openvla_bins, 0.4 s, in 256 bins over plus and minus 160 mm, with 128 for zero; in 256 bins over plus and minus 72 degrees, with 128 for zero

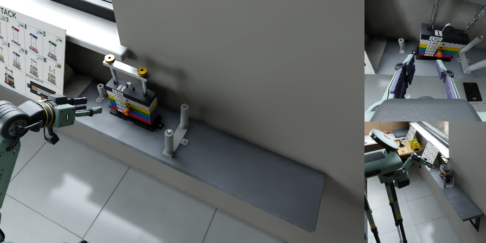R -282 -42 815, 42 -16 89, 89 28 -37, 50. Base. Camera 806, 2 -56 -83

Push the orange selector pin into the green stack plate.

done
